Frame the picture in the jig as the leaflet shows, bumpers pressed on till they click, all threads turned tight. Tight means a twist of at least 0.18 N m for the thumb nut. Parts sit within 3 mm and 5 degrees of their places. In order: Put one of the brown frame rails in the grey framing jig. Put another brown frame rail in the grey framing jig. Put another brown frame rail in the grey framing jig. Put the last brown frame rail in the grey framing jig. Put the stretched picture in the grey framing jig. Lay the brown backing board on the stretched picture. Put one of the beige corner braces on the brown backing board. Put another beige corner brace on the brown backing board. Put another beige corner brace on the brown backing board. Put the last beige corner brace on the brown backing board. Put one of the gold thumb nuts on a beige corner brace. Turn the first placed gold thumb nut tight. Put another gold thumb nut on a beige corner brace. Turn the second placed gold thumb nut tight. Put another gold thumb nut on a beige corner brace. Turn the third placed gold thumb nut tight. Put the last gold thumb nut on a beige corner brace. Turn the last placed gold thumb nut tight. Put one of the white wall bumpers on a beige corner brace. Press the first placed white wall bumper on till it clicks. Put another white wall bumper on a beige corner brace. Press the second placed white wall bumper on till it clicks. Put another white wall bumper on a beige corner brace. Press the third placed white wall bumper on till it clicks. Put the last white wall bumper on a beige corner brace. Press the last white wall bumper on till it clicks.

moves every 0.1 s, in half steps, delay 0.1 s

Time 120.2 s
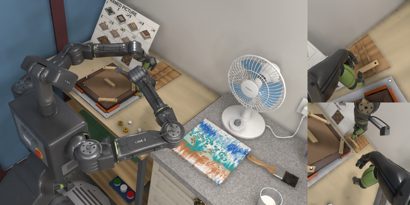C544 R513768539500600499542501591033t515523624i523571625m506571625r490540566l479539560e541739453 L523783594499600499431499427015t517474607i517432607m506457574r490460566l479461560e429742572

L507510498501504498500
hold
hold
hold
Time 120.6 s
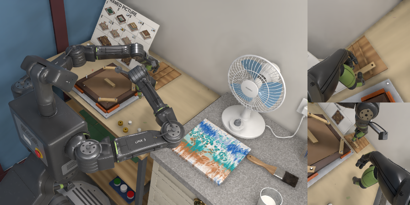C544 R513768539500600500542501591033t515523624i523571625m506571625r490540566l479539560e541739453 L524785594500600500430499428015t517474607i517432607m506457574r490460566l479461560e430743571

hold
hold
L497498500
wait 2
L498498499
hold
L498500499
L498508499
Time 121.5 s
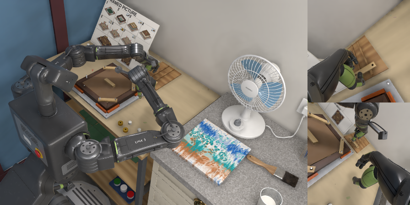C544 R513768539500600499542501591033t515523624i523571625m506571625r490540566l479539560e541739453 L524785595500600500430499428015t517474607i517432607m506457574r490460566l479461560e430743571

L498518499
L498528499
L498534499
L498528499
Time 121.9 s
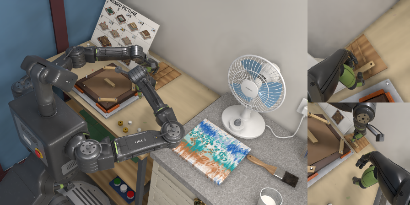C544 R513768539500600500542501591033t515523624i523571625m506571625r490540566l479539560e541739453 L524789595500600500430499428015t517474607i517432607m506457574r490460566l479461560e430745571

L498518499t501495500i501505501
L497510498
L498504499i500505500
L498500499i500506500
